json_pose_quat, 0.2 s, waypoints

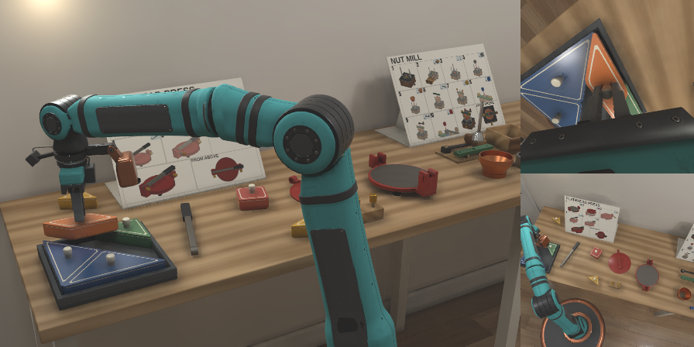R 139 674 961, 0 0 -100, 89 46 0, 17. Base. Camera -957 -107 1593, 88 29 -39, 30 -95 -2
{"arm": {"position": [0.139, 0.674, 0.961], "rotation": [0.001, 0.518, 0.855, 0.000], "gripper": 0.017}, "base": [0.000, 0.000, 0.000]}

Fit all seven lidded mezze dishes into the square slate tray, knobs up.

{"arm": {"position": [0.139, 0.674, 0.957], "gripper": 0.000}}
